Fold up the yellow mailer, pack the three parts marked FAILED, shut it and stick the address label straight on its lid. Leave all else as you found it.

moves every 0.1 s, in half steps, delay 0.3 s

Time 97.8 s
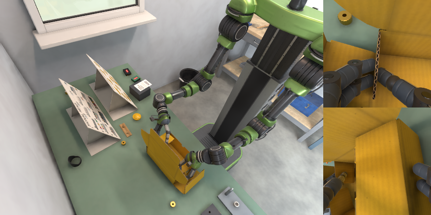C550 R516733385495560420453569555094t500445645i512554647m488558646e583708484 L543746338451575457434500576000t500505644i512491647m488491646e653709397

R452508554
R456510551
R469508537
hold
hold
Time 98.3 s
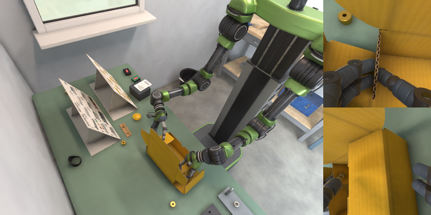C550 R510733391496560420453569555091t500445645i512554647m488553647e581707485 L543746338451575457435500576000t500505644i512491647m488491646e653709397

R499500502
hold
hold
hold
R543496513499486496500t500498500i500502500m500503500
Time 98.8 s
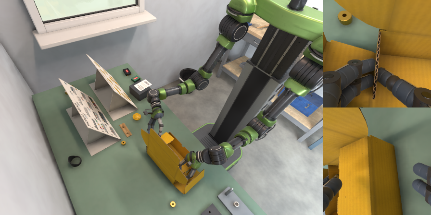C550 R506734396496560420454570555091t500445645i512554647m488553647e578706486 L543746338451575457434500576000t500505644i512491647m488491646e653709397

R586494529496474493500t500492500i500508500m500508500
R623492542495462489500
R634492543494458487500
R612492524495468489500
R581496499
R549506474500502494500
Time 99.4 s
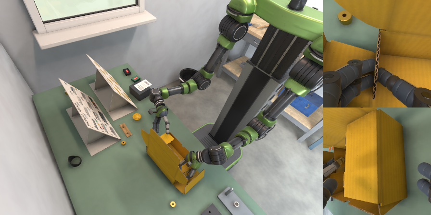C550 R518733400507559419450572548105t500438646i512560647m488560647e582708488 L543746338451575457434500576000t500505644i512491647m488491646e653709397

R528514457502520491500
R507516448507548486500
R489510445512568482500
R471506448522580475500
R462502450528580472500t500504500
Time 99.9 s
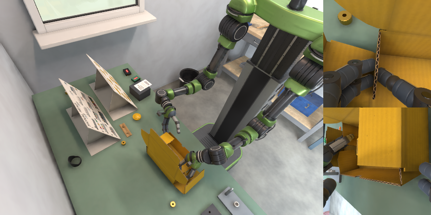C550 R532734398515557419452575545107t500437645i512561647m488561647e590710490 L543746338451575457434500576000t500505644i512491647m488491646e653709397

R468500465517560479500t500505501i500495501m500495501
R481500482502536491500t500506501i500493501m500493501
R493502498490516503500t500505501i500491502m500491502
R502504506485504506500
R503504510484500509500
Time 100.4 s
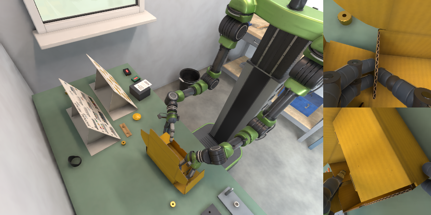C550 R526735390489568428488571569106t500441646i512564646m488565646e599711493 L543746338450575457434500576000t500505644i512491647m488491646e653709397

R505504509484498509500t500502500i500493501m500492501
R503504505488498507500i500493501
R502504501491498505500
hold
Rm500495501
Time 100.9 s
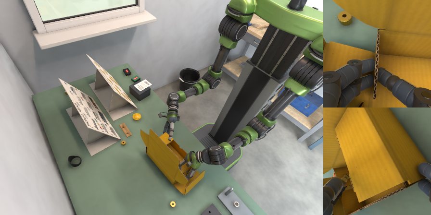C550 R526736392484562423488576564097t500446647i512560647m488560646e602712496 L543746338450575457434500575000t500505644i512491647m488491646e653709397

hold
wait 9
R501502498492498502500
R502504501489498505500
R502506506487498506500
R502506508488498507500
